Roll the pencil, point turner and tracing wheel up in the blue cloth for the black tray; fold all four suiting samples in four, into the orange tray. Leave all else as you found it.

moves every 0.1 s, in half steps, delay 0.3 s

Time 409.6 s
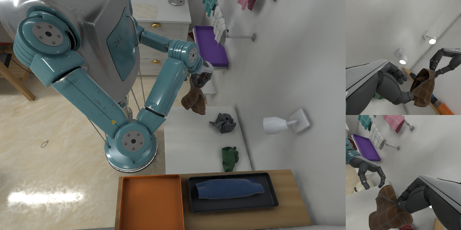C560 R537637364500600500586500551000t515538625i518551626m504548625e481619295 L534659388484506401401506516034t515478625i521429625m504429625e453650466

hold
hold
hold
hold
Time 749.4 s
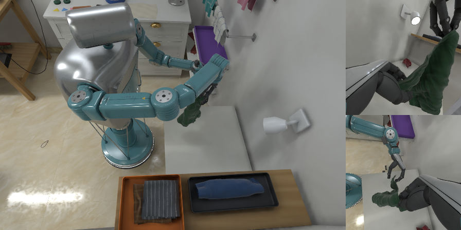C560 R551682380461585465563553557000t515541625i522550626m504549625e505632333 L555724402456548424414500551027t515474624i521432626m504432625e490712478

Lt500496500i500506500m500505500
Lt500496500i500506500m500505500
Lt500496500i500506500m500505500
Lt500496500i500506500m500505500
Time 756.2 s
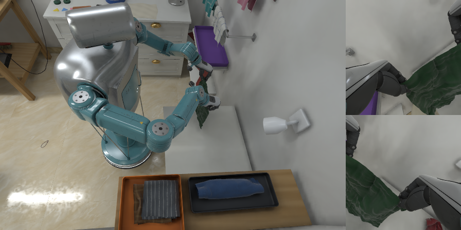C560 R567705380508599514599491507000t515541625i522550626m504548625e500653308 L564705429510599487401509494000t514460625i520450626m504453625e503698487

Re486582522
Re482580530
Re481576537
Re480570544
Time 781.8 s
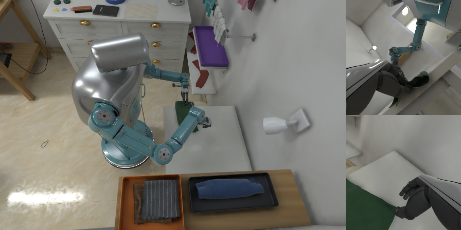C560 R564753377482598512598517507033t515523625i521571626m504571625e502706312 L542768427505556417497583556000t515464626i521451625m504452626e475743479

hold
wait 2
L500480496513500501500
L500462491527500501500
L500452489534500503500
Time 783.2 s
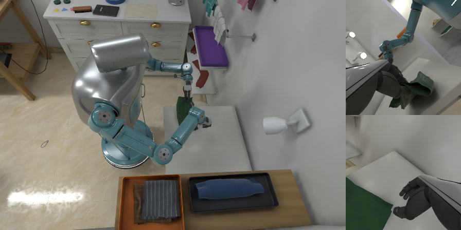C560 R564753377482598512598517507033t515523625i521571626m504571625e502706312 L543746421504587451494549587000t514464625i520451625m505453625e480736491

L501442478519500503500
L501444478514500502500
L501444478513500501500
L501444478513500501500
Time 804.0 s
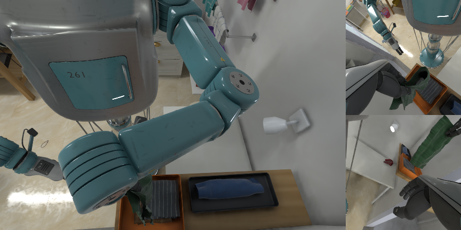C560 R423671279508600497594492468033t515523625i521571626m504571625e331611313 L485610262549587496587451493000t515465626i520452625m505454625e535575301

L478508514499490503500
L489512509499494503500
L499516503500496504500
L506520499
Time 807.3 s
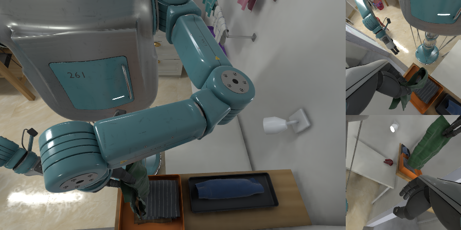C560 R423671279508600497594492468033t515523625i521571626m504571625e331611313 L482613266561579494579439491000t515465626i520452625m505454625e531572299

hold
hold
hold
hold
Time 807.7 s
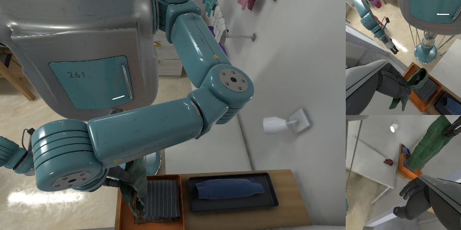C560 R423671279508600497594492468033t515523625i521571626m504571625e331611313 L482613266561579494578438491000t515465626i520452625m505454625e531571299

L500502500
L496508502500498500500
L493516503500496500500e500496500
L493520503500496500500e500492500
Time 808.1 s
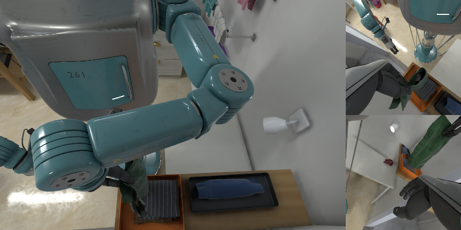C560 R423671279508600497594492468033t515523625i521571626m504571625e331611313 L482613266561579494578438491000t515465626i520452625m505454625e531571299

L495518502500496500500e500496500
L501518502500496500500e503504501
L507520501e511506504
L511520500500498500500
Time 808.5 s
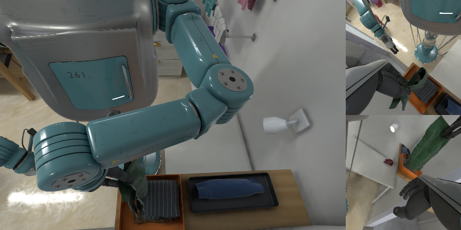C560 R423671279508600497594492468033t515523625i521571626m504571625e331611313 L481616266561579495578438493000t515465626i520452625m505454625e530571299

L511520500500498500500
L513520501500498500500
L520520500500498500500
L522520499
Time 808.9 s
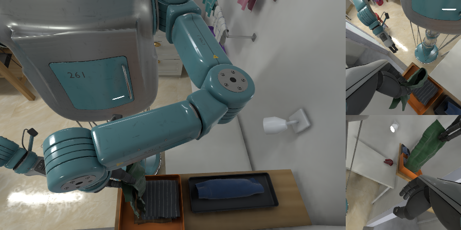C560 R423671279508600497594492468033t515523625i521571626m504571625e331611313 L482620266562579496579438495000t515465626i520452625m505454625e532572300

L522520499500498500500
L522520499
L522518499500498500500
L521518497
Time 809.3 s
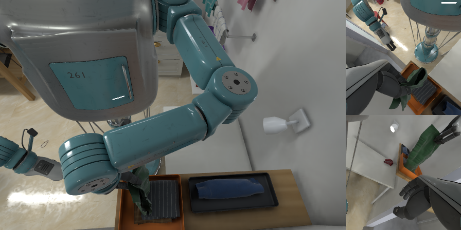C560 R423671279508600497594492468033t515523625i521571626m504571625e331611313 L486624266562579497579438496000t515465626i520452625m505454625e536575301

L523516497499498503500
L523516497
L523516498499498503500
L523516498501498502500
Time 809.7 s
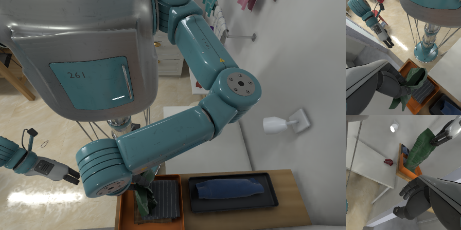C560 R423671279508600497594492468033t515523625i521571626m504571625e331611313 L491628266561579498579438497000t515465626i520452625m505454625e539577303

L523516498501496502500
L523514497501496502500
L521514497499498503500
L514510498
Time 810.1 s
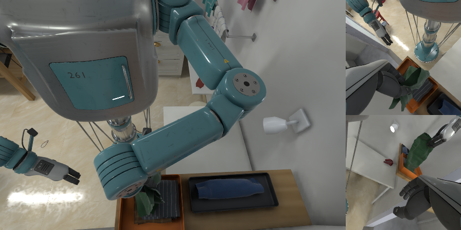C560 R423671279508600497594492468033t515523625i521571626m504571625e331611313 L496632266560580499580440499000t515465626i520452625m505454625e543579305

hold
hold
hold
hold
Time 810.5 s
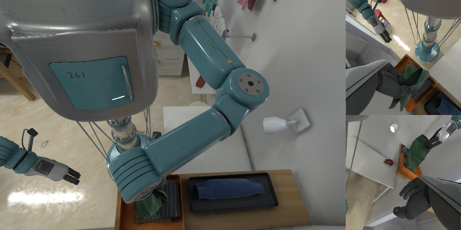C560 R423671279508600497594492468033t515523625i521571626m504571625e331611313 L499634265559581499581441500000t515465626i520452625m505454625e545580307

L511506500501498502500
L523514498502498504500
L529518496501498506500
L527518497
L528520499500498504500
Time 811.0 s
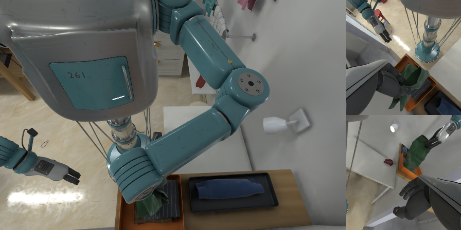C560 R423671279508600497594492468033t515523625i521571626m504571625e331611313 L501635265558581500581442500000t515465626i520452625m505454625e547581308

L525520498500498504500
L521518497500498504500
L514518498500500504500
L512518497500500504500
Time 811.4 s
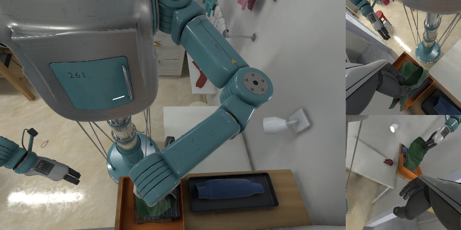C560 R423671279508600497594492468033t515523625i521571626m504571625e331611313 L506639265555583501583445501000t515465626i520452625m505454625e551583311

L512516497500498504500
L510516498500498504500
L510518498500498504500
hold
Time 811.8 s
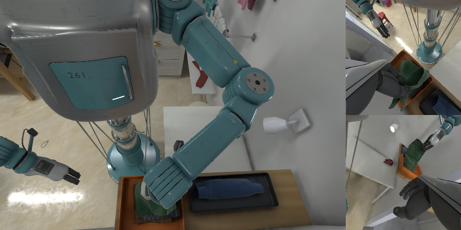C560 R423671279508600497594492468033t515523625i521571626m504571625e331611313 L509643264552585501585448502000t515465626i520452625m505454625e553586313

hold
L500500500
hold
L500500500
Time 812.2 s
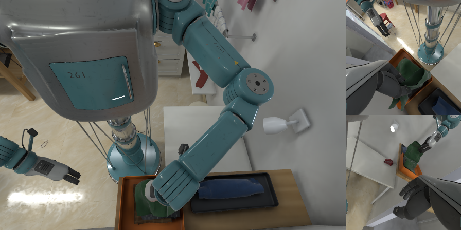C560 R423671279508600497594492468033t515523625i521571626m504571625e331611313 L511646264550586502586450503000t515465626i520452625m505454625e553587314

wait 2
L493504499
L488508497500498500500
L485510496
L483510496500498500500
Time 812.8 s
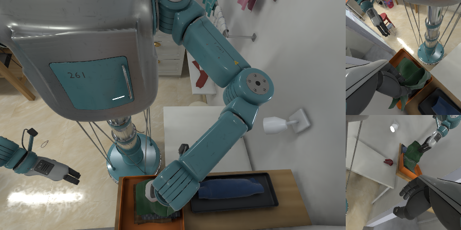C560 R423671279508600497594492468033t515523625i521571626m504571625e331611313 L511646264550586502586450503000t515465626i520452625m505454625e553587314

L479512496
L474516496e481502487
L472518495
L470516496
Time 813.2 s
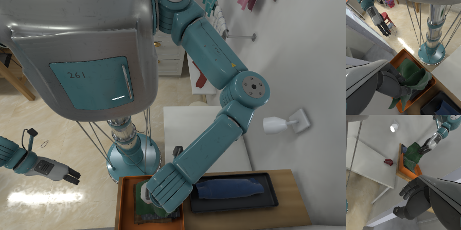C560 R423671279508600497594492468033t515523625i521571626m504571625e331611313 L507648263550586502586450504000t515465626i520452625m505454625e550588312

L475518498
L479516498500498500500
L481516497
L481516497
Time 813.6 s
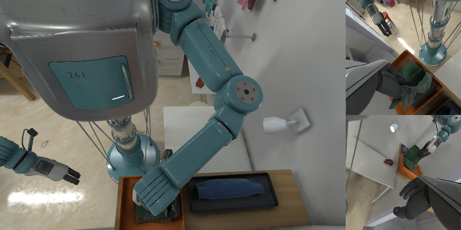C560 R423672279508600497594492468033t515523625i521571626m504571625e331611313 L501652262550586502586450504000t515465626i520452625m505454625e546590309

L481518497498498501500
L480516500
L484516498
L488516499
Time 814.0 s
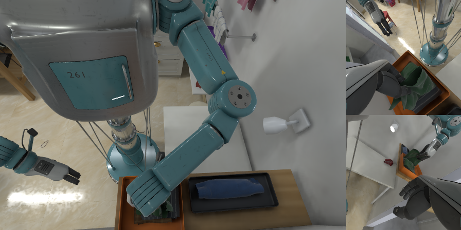C560 R423671279508600497594492468033t515523625i521571626m504571625e331611313 L497656262550586503586450505000t515465626i520452625m505454625e543592308

L488516499
L488516499
L488516499
L488516499
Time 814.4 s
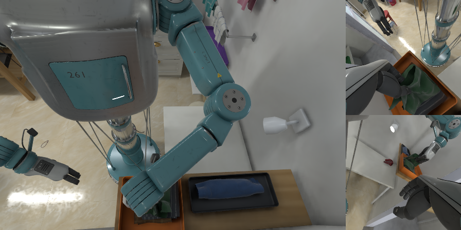C560 R423671279508600497594492468033t515523625i521571626m504571625e331611313 L494659261550587503586450506000t515465626i520452625m505454625e541594307

L488514499
L491514500
L494512501
L496512500
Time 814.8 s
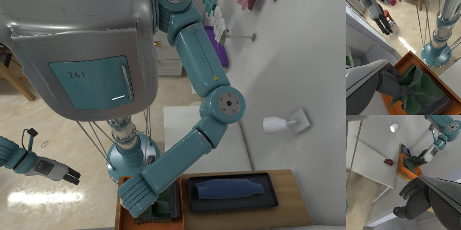C560 R423671279508600497594492468033t515523625i521571626m504571625e331611313 L492662261550587503586450506000t515465626i520452625m505454625e538595307

L496508500
hold
hold
hold
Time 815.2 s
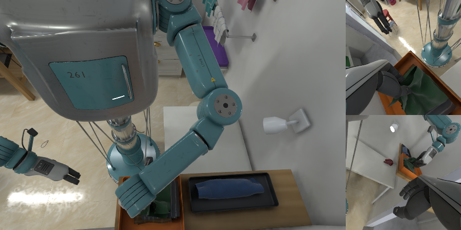C560 R423671279508600497594492468033t515523625i521571626m504571625e331611313 L490665261550586503586450506000t515465626i520452625m505454625e537597307

Lt502480493i500510496m500503498
Lt501492497i501497500m499492500
Lt500506498i501484501m499481500
Lt500511499i500479501m500476502
Lt500514499i500479499m500484500
Lt500508500i500489499m500493500
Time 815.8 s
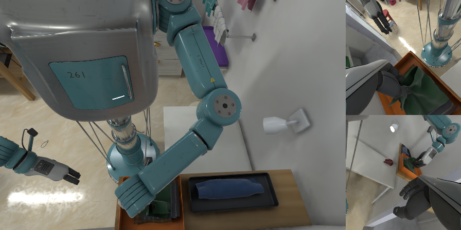C560 R423671279508600497594492468033t515523625i521571626m504571625e331611313 L490665261550587503586450506001t515463624i521449626m504447625e537597307

Lt500503500
hold
Li500501500
L499498498
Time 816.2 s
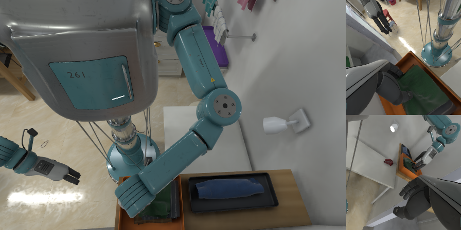C560 R423671279508600497594492468033t515523625i521571626m504571625e331611313 L490665261550587503586450506030t515476624i521430625m504431625e537597307

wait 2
L498500501
hold
L500498500
hold
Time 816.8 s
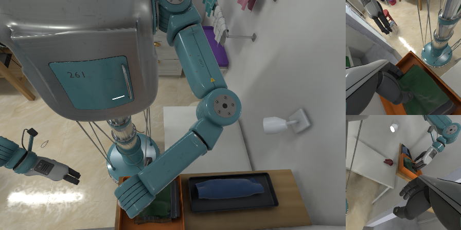C560 R423671279508600497594492468033t515523625i521571626m504571625e331611313 L490664261550587503586450506030t515476624i521431625m504431625e537597306

L500498500
hold
L496498502501500502500
L491500500502500504500
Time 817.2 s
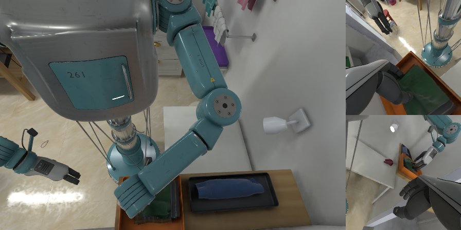C560 R423671279508600497594492468033t515523625i521571626m504571625e331611313 L490664261550587503586450506030t515476624i521431625m504431625e537596306

L485502500501500506500
L482502499499500507500
L484500498500500509500
L487498499500500511500
L488496499499500512500
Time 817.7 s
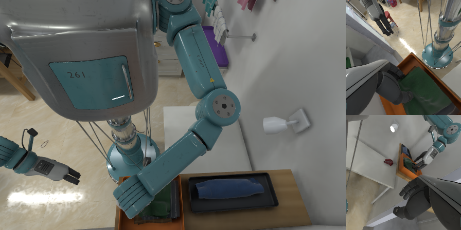C560 R423671279508600497594492468033t515523625i521571626m504571625e331611313 L488664261547588503588453505030t515476624i521431625m504431625e536597306

L488496499499500512500
L491492500499500513500
L498484501500500515500
L503476501498500516500
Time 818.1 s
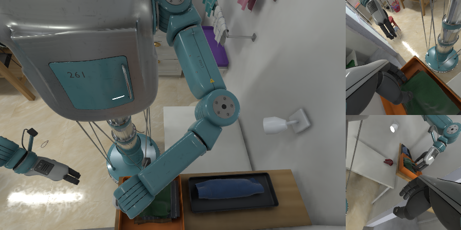C560 R423671279508600497594492468033t515523625i521571626m504571625e331611313 L484664260540591502591460506030t515476624i521431625m504431625e537598307

L504474500498500516500
L503474501500500515500
L503476501500500515500
L511476504498496516500e528494514
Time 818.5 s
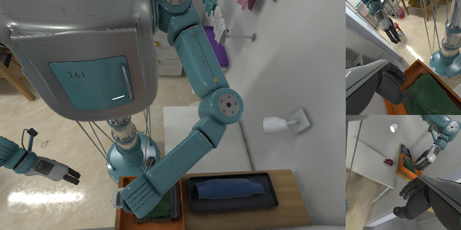C560 R423671279508600497594492468033t515523625i521571626m504571625e331611313 L484660261530595502595470506030t515476624i521431625m504431625e541598310

L526474508498490516500
L537472514498488516500
L540474515496486517500
L540474515496486517500
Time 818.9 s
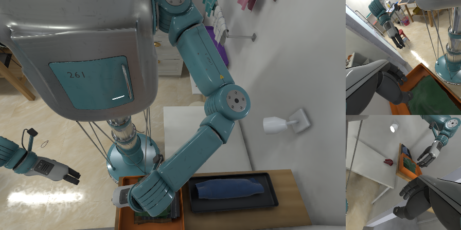C560 R423672279508600498594492468033t515523625i521571626m504571625e331611313 L485655261519598501598481508030t515476624i521431625m504431625e548597313

L540474515498486516500
L538474516498486516500
L538474516498486516500
L530480513499490512500
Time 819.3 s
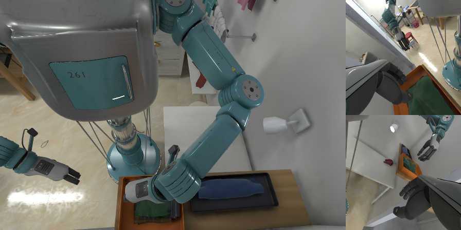C560 R423671279508600497594492468033t515523625i521571626m504571625e331611313 L493649264507600500598493518030t515476624i521431625m504431625e558597323

L516492506499494507500
hold
hold
L497500499
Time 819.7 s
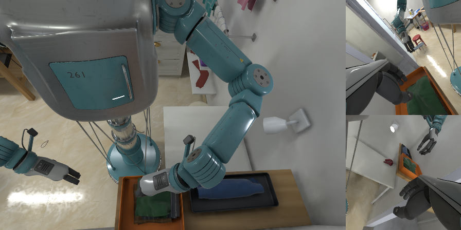C560 R423671279508600497594492468033t515523625i521571626m504571625e331611313 L499644267497600499596503527030t515476624i521431625m504431625e564597330

hold
hold
L498500501
L494500501499500503500
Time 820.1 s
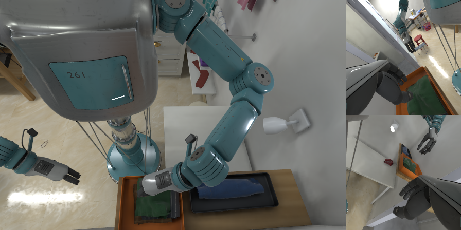C560 R423671279508600497594492468033t515523625i521571626m504571625e331611313 L499644267496600499596504527030t515476624i521431625m504431625e564597330

L487500499498498505500
L480500500498498510500e495518504
L476498500499496512500e491530508
L474496501498494514500e490536513
L471494500495492518500e490540517
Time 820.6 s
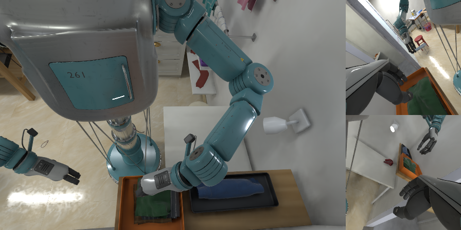C560 R423671279508600497594492468033t515523625i521571626m504571625e331611313 L496644267493600498596508528030t515476624i521431625m504431625e564599331

L470494500494490522500e486548522
L473492499495486524500e483552527
L479492498496484526500e482554534
L486490498496480526500e480556539
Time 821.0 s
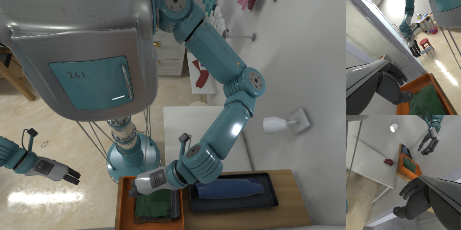C560 R423672279508600498594492468033t515523625i521571626m504571625e331611313 L491643267482598495593518532030t515476624i521431625m504431625e561607334

L496490495497476528500e477558547
L507492497497472528500e475558557
L523496498497468528500e473558567
L539502500498462525500e471554574
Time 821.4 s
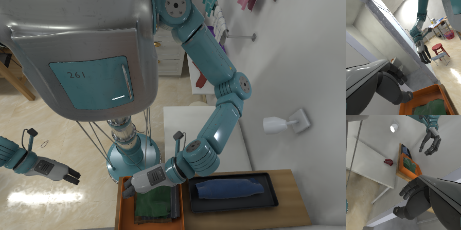C560 R423671279508600497594492468033t515523625i521571626m504571625e331611313 L486641266463592487581538545030t515476624i521431625m504431625e557619342

L556508504499458522500e470548581
L572514510500456520500e469542588
L587522519503454516500e467534593
L600530528504452514500e466526596
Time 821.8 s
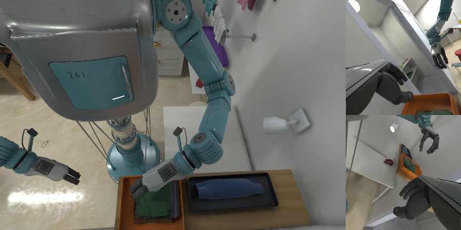C560 R423671279508600497594492468033t515523625i521571626m504571625e331611313 L492640265452585477561551560030t515476624i521431625m504431625e551630357

L612534540506450508500e467518600
L617538553508450503500e466508600
L620538565509450500500e467498600
L622536578509452496500e467490598
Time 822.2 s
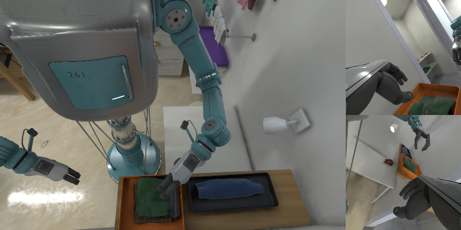C560 R423671279508600497594492468033t515523625i521571626m504571625e331611313 L511645270453580462531555577030t515476624i521431625m504431625e544636378

L619534587511454491500e469484592
L615528593512458488500e469476588
L606520597513462485500
L598512599513466485500
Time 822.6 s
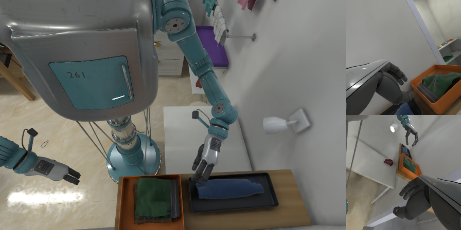C560 R423672279508600498594492468033t515523625i521571626m504571625e331611313 L537653284470583453502550587030t515476624i521431625m504431625e537634398

L588506595512468484500
L576500589511472484500e479464557
L565494578511478484500
L554492568510482487500
